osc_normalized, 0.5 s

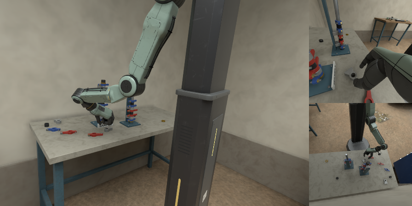R 532 -94 811, 32 -35 -88, -74 -67 0, 27, tips 19 24 149, 19 88 149, 8 53 90, -14 48 79. Base. Camera -320 626 1205, 54 -81 -21, -82 -57 9

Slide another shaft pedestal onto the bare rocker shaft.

[-0.014, -0.023, -0.089, -0.002, -0.001, -0.051, 0.54, 0.000, 0.000, 0.000, 0.000, 0.000, 0.000, 0.000, 0.000, 0.000, 0.000, 0.000, 0.000, 0.000, 0.000, 0.000]
